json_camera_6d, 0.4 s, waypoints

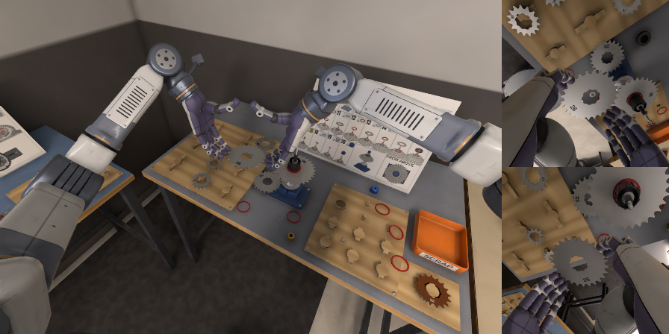R 15 -80 578, -96 9 26, 24 69 68, 96, tips 15 -36 107, 21 130 107, 4 130 108, -12 131 104, -30 124 84. L -39 -92 590, 89 45 -11, 21 -60 -77, 96, tips 15 37 106, 21 -130 107, 4 -131 108, -13 -131 105, -30 -124 84. Base. Head 13 45. Camera 596, 0 -70 -71
{"right": {"position": [0.015, -0.080, 0.578], "rotation": [0.120, -0.718, 0.686, 0.243, 0.691, 0.681], "gripper": 0.096, "thumb": [0.015, -0.036, 0.107], "index": [0.021, 0.130, 0.107], "middle": [0.004, 0.130, 0.108], "ring": [-0.012, 0.131, 0.104], "little": [-0.030, 0.124, 0.084]}, "left": {"position": [-0.039, -0.092, 0.590], "rotation": [0.412, -0.663, 0.625, 0.206, -0.601, -0.772], "gripper": 0.096, "thumb": [0.015, 0.037, 0.106], "index": [0.021, -0.130, 0.107], "middle": [0.004, -0.131, 0.108], "ring": [-0.013, -0.131, 0.105], "little": [-0.030, -0.124, 0.084]}, "base": [0.000, 0.000, 0.000], "head": [0.229, 0.792]}

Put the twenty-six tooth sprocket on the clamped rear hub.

{"right": {"position": [0.065, -0.115, 0.543], "rotation": [0.145, -0.700, 0.700, 0.203, 0.713, 0.671], "gripper": 0.096, "thumb": [0.015, -0.036, 0.107], "index": [0.021, 0.129, 0.107], "middle": [0.006, 0.118, 0.114], "ring": [-0.012, 0.131, 0.104], "little": [-0.030, 0.125, 0.083]}, "left": {"position": [0.021, -0.127, 0.555], "rotation": [0.439, -0.637, 0.633, 0.186, -0.625, -0.758], "gripper": 0.096, "thumb": [0.015, 0.036, 0.107], "index": [0.021, -0.128, 0.108], "middle": [0.005, -0.122, 0.113], "ring": [-0.013, -0.131, 0.104], "little": [-0.031, -0.126, 0.083]}, "base": [0.000, 0.000, -0.001], "head": [0.229, 0.792]}
